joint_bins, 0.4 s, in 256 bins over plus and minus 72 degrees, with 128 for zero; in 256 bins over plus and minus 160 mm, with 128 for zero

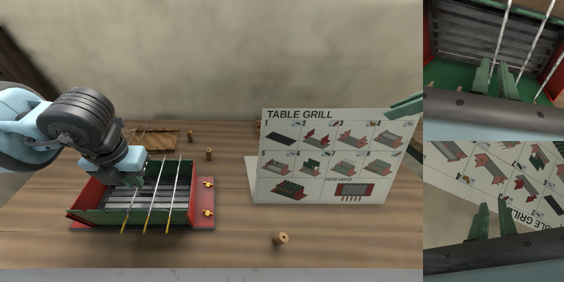R joints 138 78 -74 123 94 -98 4, 441 -376 313, 47 1 -88, -58 76 -30, 16. L joints 119 51 -82 133 -85 96 82, 373 197 138, 1 1 -100, 0 -100 -1, 15. Torso joints 394. Base. Head 0 47. Camera 199 0 477, 69 0 -73, 0 -100 0

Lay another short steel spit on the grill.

128 128 128 128 128 128 128 37 135 126 130 102 133 135 105 50 127 128 128 128 128 128
